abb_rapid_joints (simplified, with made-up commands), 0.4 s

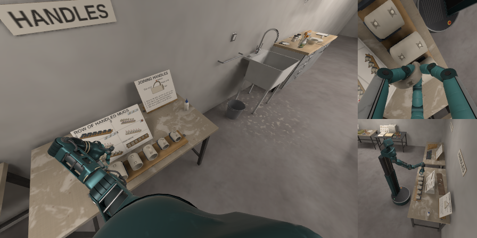R joints -33 43 63 -37 -108 -112, 513 222 191, -20 -4 -98, -64 77 10, 8, tips 0 -13 152, 12 7 152, -9 5 152. Torso joints 793. Base. Head -24 48. Camera 102 -32 866, 61 -27 -74, -41 -91 0
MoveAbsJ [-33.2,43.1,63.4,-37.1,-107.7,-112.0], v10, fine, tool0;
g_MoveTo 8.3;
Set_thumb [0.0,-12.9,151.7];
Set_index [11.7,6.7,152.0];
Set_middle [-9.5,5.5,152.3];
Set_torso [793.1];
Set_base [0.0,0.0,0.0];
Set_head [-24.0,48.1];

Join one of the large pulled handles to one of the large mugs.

MoveAbsJ [-33.4,38.4,65.0,-35.8,-105.1,-111.9], v150, fine, tool0;
g_MoveTo 0.0;
Set_thumb [1.0,-9.7,150.0];
Set_index [-1.3,0.8,144.8];
Set_middle [0.5,4.5,148.2];
Set_base [0.1,0.0,0.0];
